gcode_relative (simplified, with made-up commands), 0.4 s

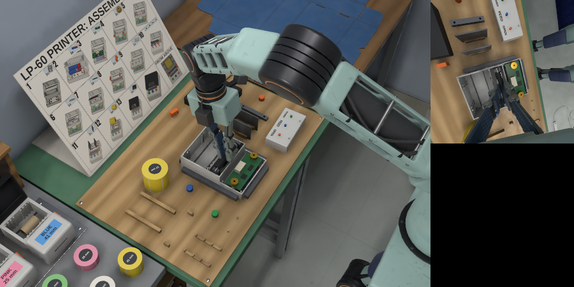R 506 -35 66, -21 0 -98, -98 1 21, 11. Base. Camera 120 628 1093, 32 -52 -79, -85 -53 0

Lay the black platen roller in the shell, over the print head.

G91 G1 X0.0 Y0.1 Z-1.7 A0.0 B0.0 C0.0 S0.2
